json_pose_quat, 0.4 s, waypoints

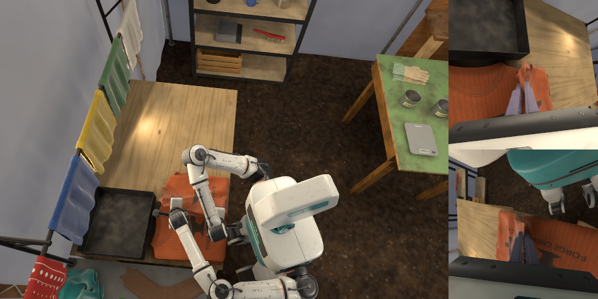R 250 -157 930, -18 -49 -85, 30 80 -53, 4. L 444 -255 922, 5 -54 -84, -30 -81 50, 8. Base. Camera 404 184 2304, -18 -42 -89, -96 29 6
{"right": {"position": [0.250, -0.157, 0.930], "rotation": [0.049, -0.170, -0.947, 0.270], "gripper": 0.004}, "left": {"position": [0.444, -0.255, 0.922], "rotation": [0.276, 0.949, -0.139, 0.067], "gripper": 0.008}, "base": [0.000, 0.000, 0.000]}

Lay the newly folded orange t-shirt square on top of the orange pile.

{"right": {"position": [0.277, -0.059, 0.932], "rotation": [0.050, -0.174, -0.946, 0.270], "gripper": 0.000}, "left": {"position": [0.470, -0.161, 0.925], "rotation": [0.275, 0.948, -0.142, 0.067], "gripper": 0.005}}
